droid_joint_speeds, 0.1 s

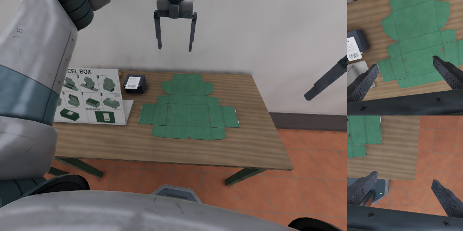R joints -19 126 19 113 120 -74 30, 481 -443 337, 0 0 -100, 0 -100 0, 128. L joints 105 17 -93 65 103 -97 49, 718 97 339, 0 0 -100, 0 -100 0, 128. Torso joints 705. Base. Head 9 54. Camera 121 8 641, 58 9 -81, 16 -99 0

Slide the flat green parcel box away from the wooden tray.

[0.00, 0.01, 0.00, 0.00, 0.00, 0.00, 0.01, 0.00, 0.00, 0.01, 0.00, 0.00, 0.00, 0.00, 0.00, 0.00, 0.000, -0.060, -0.049, -0.01, 0.00, 0.00]
